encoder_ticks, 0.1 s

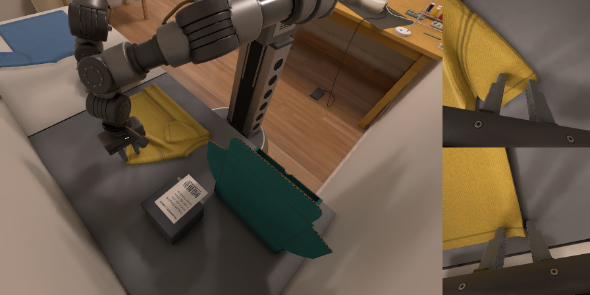R joints 93 -3 -125 62 -60 18 -115, 604 -63 21, 1 0 -100, 100 7 1, 30. L joints 92 5 -128 54 -59 23 60, 649 165 20, 0 0 -100, 100 8 0, 30. Torso joints 699. Base. Camera 718 593 625, -43 -38 -82, -77 64 10
3104,2019,631,2757,1370,2249,735,30,3097,2101,588,2664,1376,2311,2728,30,699,0,0,2048

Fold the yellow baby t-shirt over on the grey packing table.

3102,2018,629,2753,1371,2248,734,30,3093,2100,587,2660,1378,2312,2726,30,699,0,0,2048
